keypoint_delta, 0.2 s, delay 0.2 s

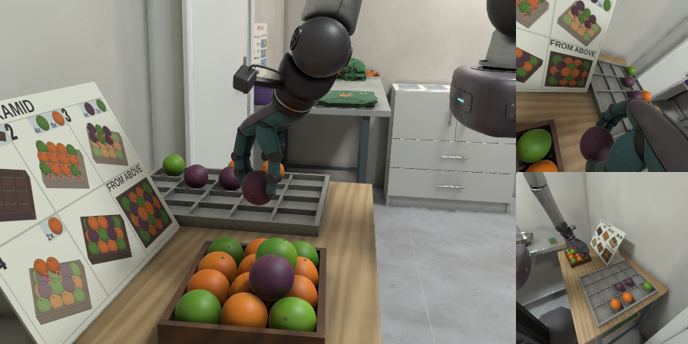R 3 235 793, 0 100 0, -58 0 81, 47, tips 15 16 124, 24 77 125, 6 78 125, -10 43 56, -22 42 51. Base. Camera 1205, 0 27 96, 100 -1 0

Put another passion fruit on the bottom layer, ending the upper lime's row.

R527513403496500514510500488t501511499i500494500m500495499r500500500l500500500 B500500500
